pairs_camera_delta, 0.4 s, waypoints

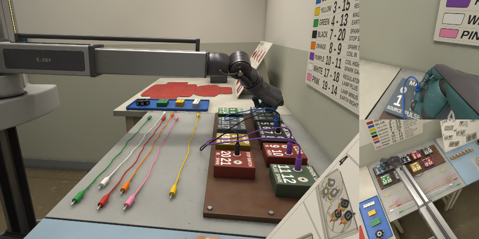R 311 -38 968, 8 63 77, 97 12 -20, 0, tips 18 34 104, 19 60 104, 7 33 70, -8 29 64, -18 30 57. Base. Camera 314, -2 -95 -30

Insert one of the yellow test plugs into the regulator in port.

position x=-2 y=-5 z=-3 grip=+6 thumb thumb_x=+0 thumb_y=-5 thumb_z=-1 index index_x=-1 index_y=+6 index_z=+1 middle middle_x=-1 middle_y=+2 middle_z=+13 ring ring_x=+0 ring_y=+3 ring_z=+12 little little_x=+0 little_y=+1 little_z=+10 | base forward=+0 left=+0 turn_left=+0.0
